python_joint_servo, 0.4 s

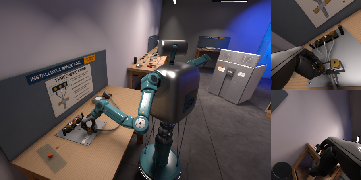R joints 43 109 -93 122 -71 -45 164, 376 -499 132, 65 2 -76, 76 -16 64, 18, tips 17 23 106, 17 70 108, 6 44 75. L joints -38 39 53 118 33 -74 41, 244 622 62, 0 0 -100, -55 -83 0, 14, tips 15 -32 124, 25 -63 126, 6 -61 125. Torso joints 347. Base. Camera -474 868 723, 65 -61 -45, -67 -74 4
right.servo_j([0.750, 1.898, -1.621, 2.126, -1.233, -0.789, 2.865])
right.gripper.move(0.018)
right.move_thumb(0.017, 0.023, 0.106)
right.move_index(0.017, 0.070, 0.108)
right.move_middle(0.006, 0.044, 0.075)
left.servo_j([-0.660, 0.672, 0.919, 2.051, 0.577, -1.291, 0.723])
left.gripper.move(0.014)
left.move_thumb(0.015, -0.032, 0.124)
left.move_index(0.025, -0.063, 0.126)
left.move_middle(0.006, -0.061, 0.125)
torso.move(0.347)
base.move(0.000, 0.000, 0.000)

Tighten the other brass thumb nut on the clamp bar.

right.servo_j([0.750, 1.897, -1.621, 2.125, -1.233, -0.788, 2.866])
right.gripper.move(0.019)
left.servo_j([-0.776, 0.696, 0.999, 1.968, 0.881, -1.077, 0.304])
left.gripper.move(0.000)
left.move_thumb(0.021, -0.071, 0.104)
left.move_index(0.020, -0.040, 0.117)
left.move_middle(0.006, -0.044, 0.116)
